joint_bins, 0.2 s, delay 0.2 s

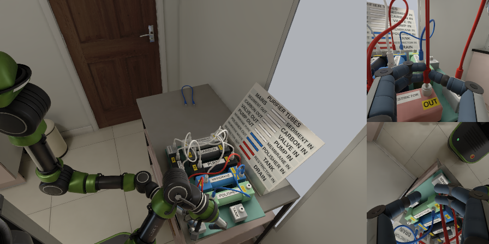R joints -18 10 131 -42 -107 -143, 485 -177 1031, 10 -7 -99, -72 68 -12, 23, tips 0 -21 130, 12 19 131, -12 19 131. L joints -21 -13 101 91 -45 -7, 520 -48 946, 89 -45 3, -45 -89 -7, 4, tips 0 9 125, 12 -11 130, -12 -12 131. Torso joints 628. Base. Camera 309 -374 1757, 30 65 -70, 91 -42 1

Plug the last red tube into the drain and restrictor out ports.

128 128 128 128 128 128 46 128 128 128 128 128 128 128 128 128 128 128 130 126 128 130 0 128 128 128 128 128 128 128 128 128 128 128 128 128
